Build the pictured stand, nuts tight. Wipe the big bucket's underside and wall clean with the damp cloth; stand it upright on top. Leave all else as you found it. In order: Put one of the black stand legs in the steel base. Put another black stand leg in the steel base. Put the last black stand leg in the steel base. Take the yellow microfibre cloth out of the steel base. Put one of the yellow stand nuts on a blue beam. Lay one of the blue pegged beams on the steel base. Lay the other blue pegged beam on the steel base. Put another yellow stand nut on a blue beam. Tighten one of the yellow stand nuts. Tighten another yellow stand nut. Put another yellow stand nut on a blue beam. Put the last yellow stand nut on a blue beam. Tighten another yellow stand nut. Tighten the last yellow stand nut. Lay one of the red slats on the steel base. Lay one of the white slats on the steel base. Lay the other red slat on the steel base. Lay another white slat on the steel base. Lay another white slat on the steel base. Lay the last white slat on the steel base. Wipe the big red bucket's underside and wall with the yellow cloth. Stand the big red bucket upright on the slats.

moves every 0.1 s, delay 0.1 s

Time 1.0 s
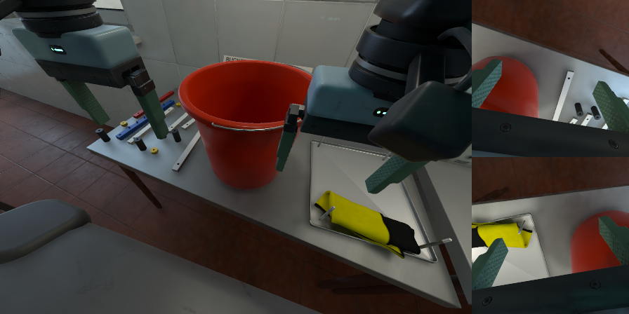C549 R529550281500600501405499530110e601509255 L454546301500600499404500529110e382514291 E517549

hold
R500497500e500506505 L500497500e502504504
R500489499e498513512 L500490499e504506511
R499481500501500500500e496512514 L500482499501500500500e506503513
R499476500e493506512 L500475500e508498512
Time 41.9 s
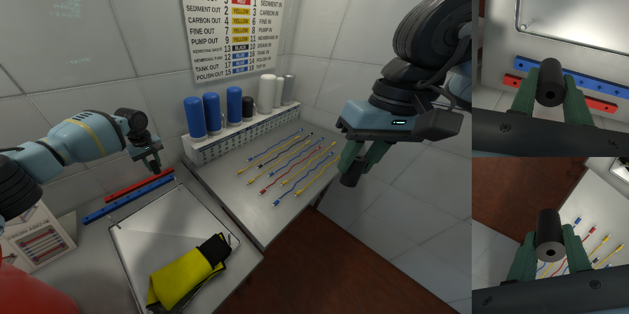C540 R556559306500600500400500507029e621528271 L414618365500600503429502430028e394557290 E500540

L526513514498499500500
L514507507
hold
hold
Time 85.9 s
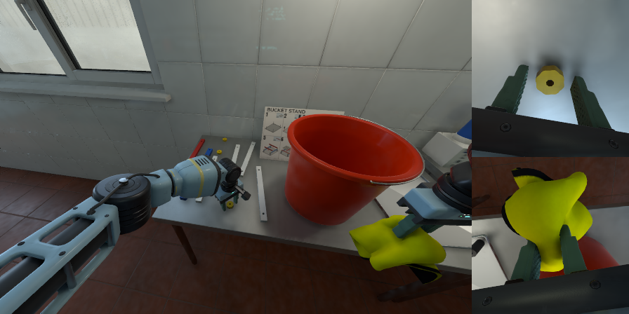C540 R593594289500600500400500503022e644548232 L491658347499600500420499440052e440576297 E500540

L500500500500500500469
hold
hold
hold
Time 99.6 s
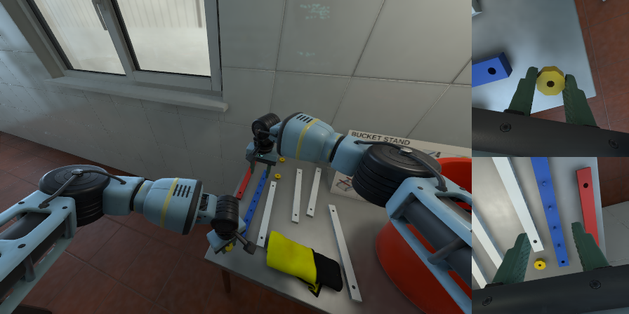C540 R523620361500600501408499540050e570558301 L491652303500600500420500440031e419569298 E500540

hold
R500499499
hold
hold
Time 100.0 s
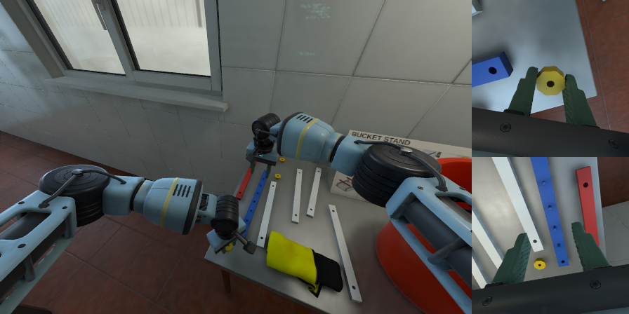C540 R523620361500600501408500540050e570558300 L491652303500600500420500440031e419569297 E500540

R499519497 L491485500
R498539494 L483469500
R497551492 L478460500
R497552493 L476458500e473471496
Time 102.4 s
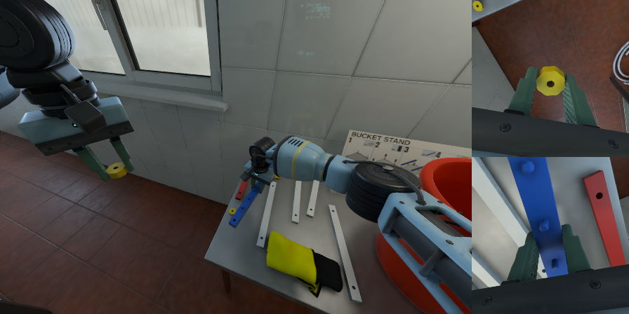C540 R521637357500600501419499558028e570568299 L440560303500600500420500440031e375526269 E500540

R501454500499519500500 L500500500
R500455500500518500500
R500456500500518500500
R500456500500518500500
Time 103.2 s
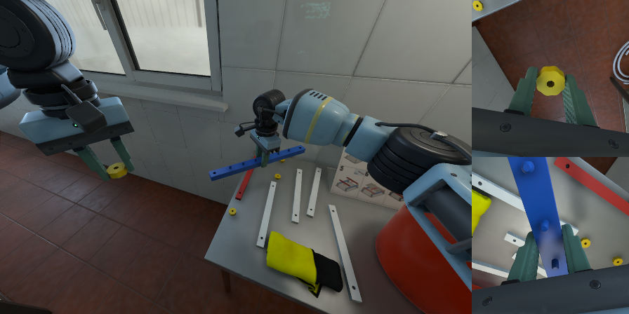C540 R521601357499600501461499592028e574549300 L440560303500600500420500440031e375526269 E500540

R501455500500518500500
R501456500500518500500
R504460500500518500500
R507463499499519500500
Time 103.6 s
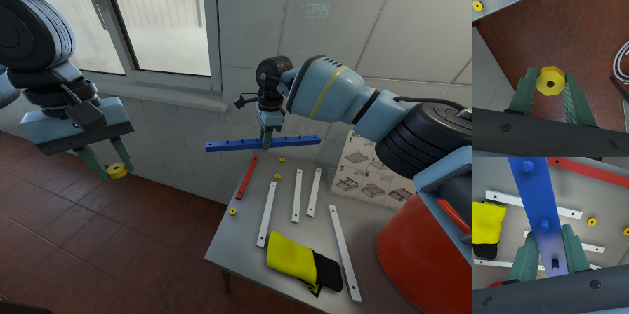C540 R522581357499600501488499599028e573539299 L440560303500600500420500440031e375526269 E500540

R512467499500519500500
R516472499500518500500
R521477498500518500500
R526481497500519500500
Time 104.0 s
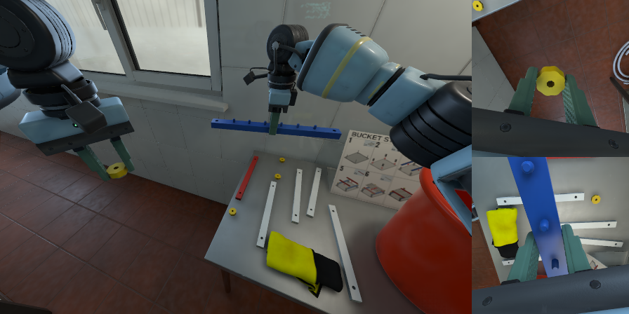C540 R528565356499600500521500598028e574532298 L440561303500600500420500440031e375526269 E500540

R530486497500518500500e522488492
R535491497500518500500e525486491
R539495496500518500500e530493489
R540498496499518500500e529498489
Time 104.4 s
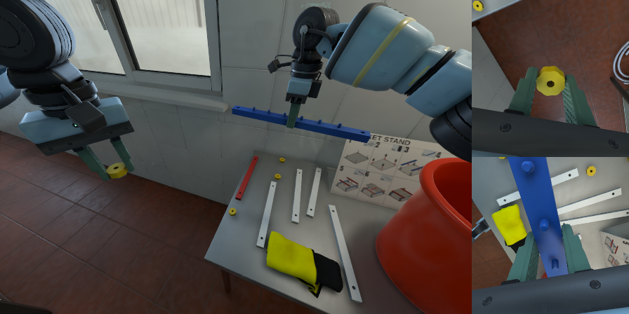C540 R542560355499600501548500588028e583526294 L440560303500600500420500440031e375526269 E500540

R525498498499510500500
R508500499500503499500
hold
hold
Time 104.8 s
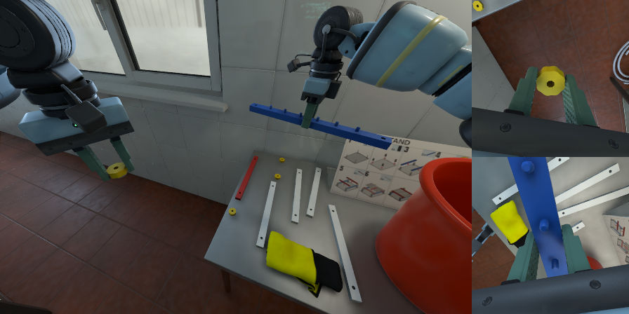C540 R551560354499600500559500581028e591526292 L440560303500600500420500440031e375526269 E500540

hold
hold
R500499500
L500500500
hold
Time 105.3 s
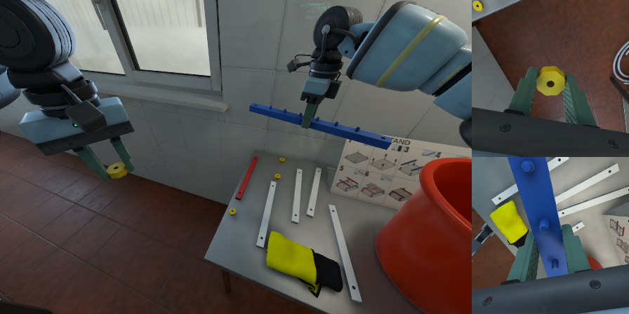C540 R551560354500600500559500581028e591526292 L440560303500600500420500440031e375526269 E500540

hold
R519499498500508500500
R537499496500516500500
R546500496500519501500
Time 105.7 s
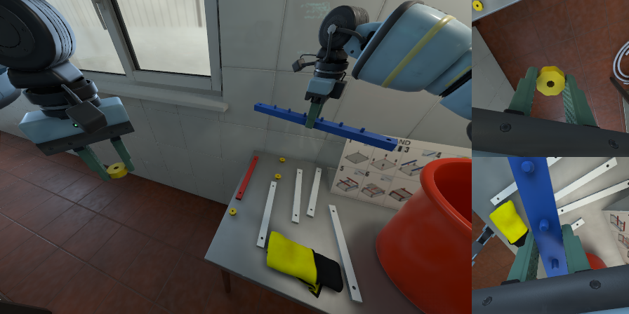C540 R556560353500600500566500576028e594526291 L441561303500600500420500440031e375526269 E500540

R545500496500519500500
R544500496500519500500
R543499495500518500500
R543499495499518500500
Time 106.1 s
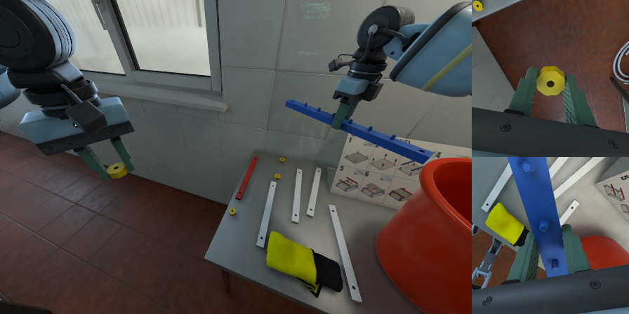C540 R576560351499600501585500553028e605527285 L441560303500600500420500440031e375526269 E500540

R543499496500518500500
R537500497500516499500
R529500497500513499500
R516499498500507500500
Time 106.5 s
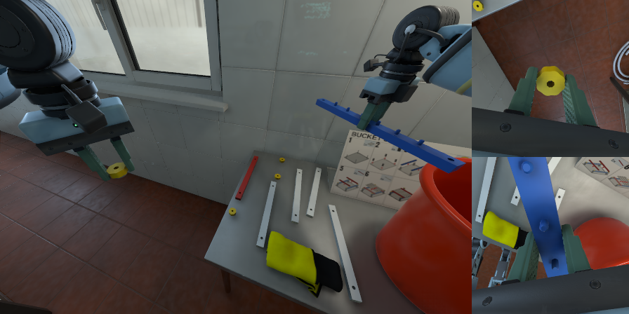C540 R593560350500600500595500530028e613529280 L441560303500600500420500440031e375526269 E500540

hold
hold
hold
hold
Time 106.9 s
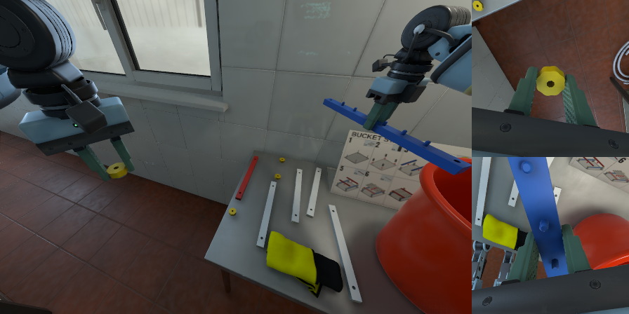C540 R596560349499600500596501526028e614529278 L441560303500600500420500440031e375526269 E500540

hold
R499500500
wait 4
B500498499
B500495497
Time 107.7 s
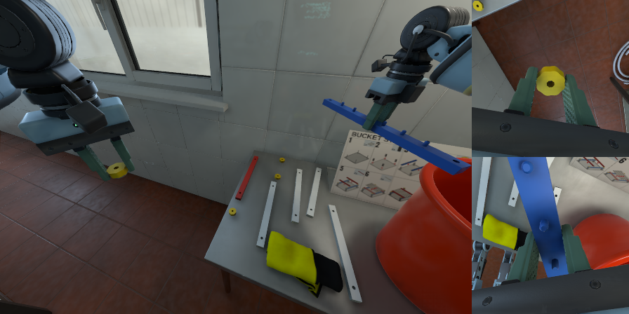C540 R596560349499600500596501526028e614529278 L441560303500600500420500440031e375526269 E500540

B500492496
B501490495
B501488494
B501486493
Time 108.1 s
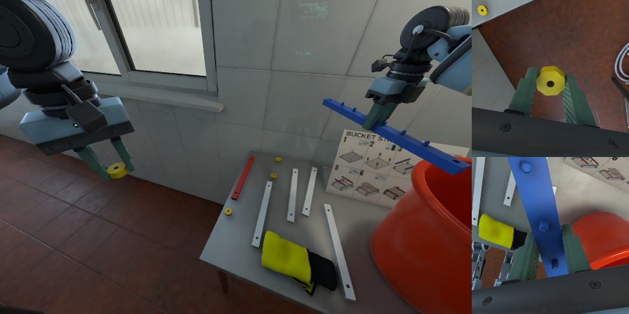C540 R596560349499600500596501526028e613529279 L441560303500600500420500440031e374526269 E500540

B501484491
B501481490
B501479489
B502477488
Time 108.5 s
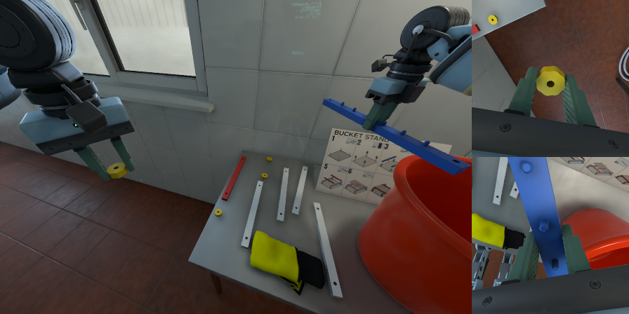C540 R596560349499600500596500526028e613529279 L441561303500600500420500440031e374526269 E500540

B502475487
B501473486
B501471485
R500499499 B502469484
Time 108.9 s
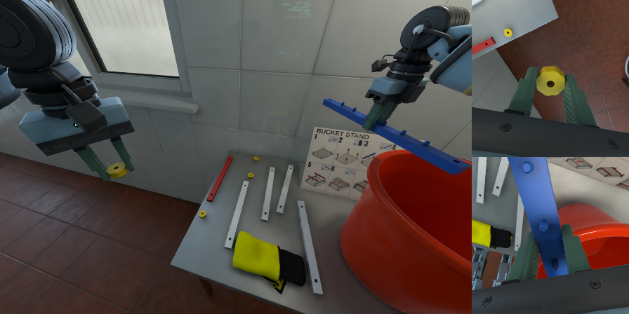C540 R596560349499600500596501526028e615529278 L441561303500600500420500440031e375526269 E500540

B502468484
B502467483
B502465482
B502464481
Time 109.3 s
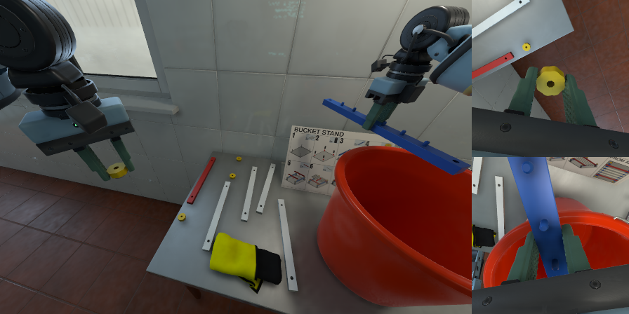C540 R596560349499600500596501526028e612529279 L441561303500600500420500440031e373526268 E500540

B502463481
B502463480
B502462480
B502461480
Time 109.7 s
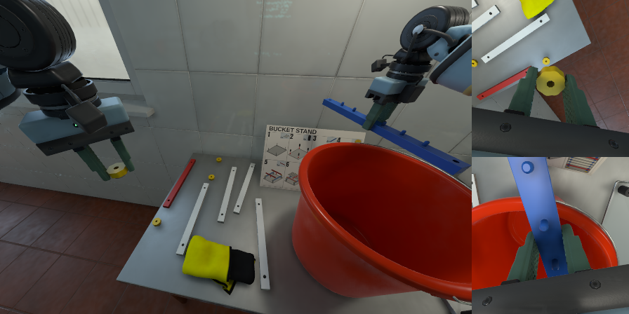C540 R596560349499600500596501526028e614529278 L441560303500600500420499440031e375526269 E500540

B502461480
B502461480
B502460479
B502460479
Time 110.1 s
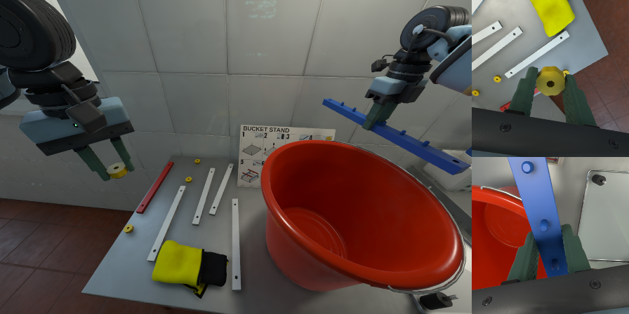C540 R596560349499600500596501526028e612529279 L441560303500600500420500440031e372526268 E500540

B502460479
B502461480
B502462480
B502462480
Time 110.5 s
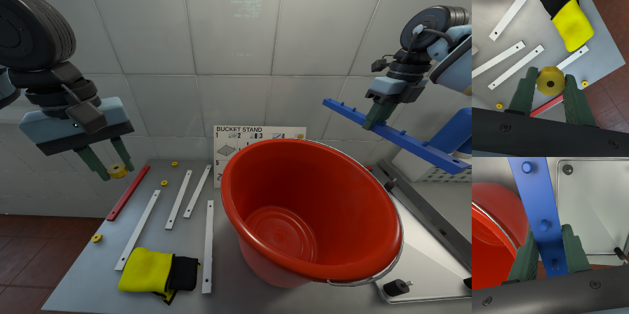C540 R596560349499600500596501526028e611529279 L441560303500600500420499440031e372526268 E500540

B502463481
B502464482
B502465482
B502466482
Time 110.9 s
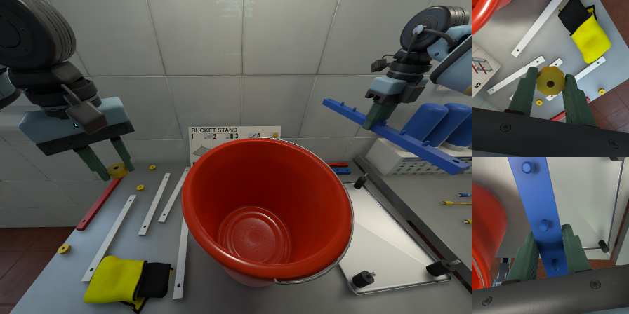C540 R596560349499600500596501526028e614529278 L441560303500600500420500440031e375526269 E500540

B502468483
B502470484
B502471485
B502472486
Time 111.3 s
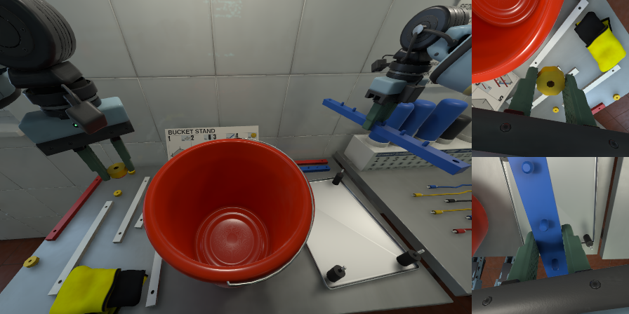C540 R596560349499600500596501526028e612529279 L441560303500600500420500440031e373526268 E500540

B501474487
B501477488
B501479489
B501481490
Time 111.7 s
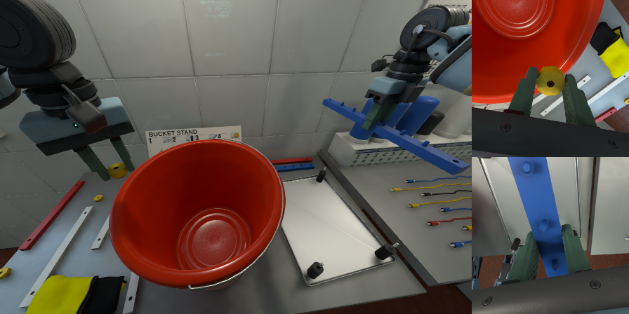C540 R595560349499600500596501526028e614529278 L440560303500600500420499440031e374526269 E500540

B501483491
B501485492
B501487493
B501490495
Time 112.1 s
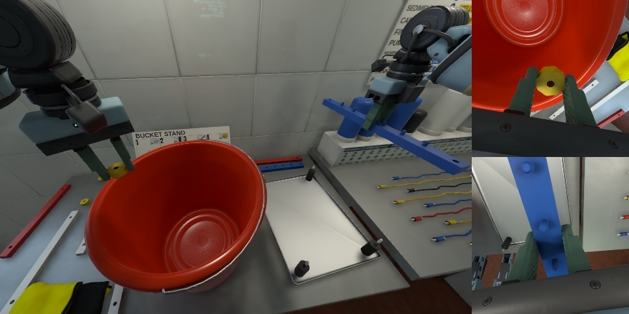C540 R596560349499600500596501526028e614529278 L440560303500600500420500440031e375526269 E500540

B501492496
B501495497
B500497498
hold
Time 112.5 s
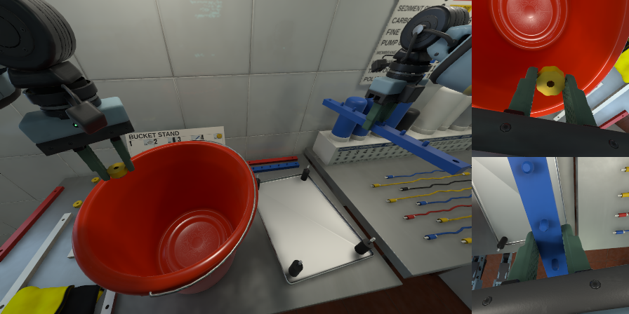C540 R596560349499600500596501526028e614529278 L440560303500600500420500440031e374526269 E500540

hold
hold
hold
hold
